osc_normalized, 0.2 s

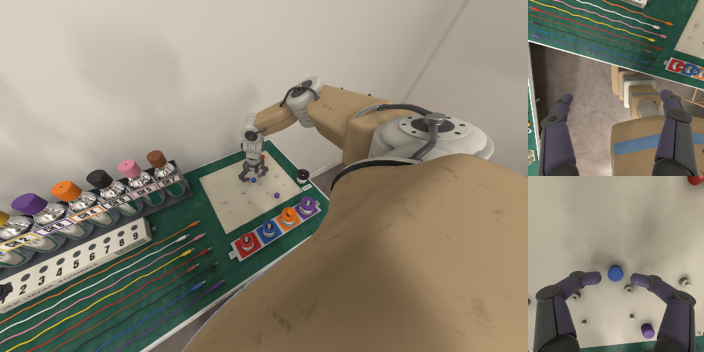R 438 -418 15, 11 -6 -99, -47 -88 0, 38, tips 0 -28 130, 0 27 130. L 294 183 448, 0 0 -100, 0 -100 0, 126, tips 0 75 146, 0 -74 147. Base. Head -49 51. Camera 68 -59 664, 41 -48 -77, -76 -65 0

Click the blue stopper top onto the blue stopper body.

[-0.006, 0.001, -0.043, 0.000, 0.000, 0.000, 0.65, 0.000, 0.077, 0.001, 0.000, -0.077, 0.000, 0.000, 0.000, 0.000, 0.000, 0.000, 0.000, -1.00, 0.000, 0.000, 0.000, 0.000, 0.000, 0.000, 0.000, 0.000, 0.000, 0.000, 0.000]
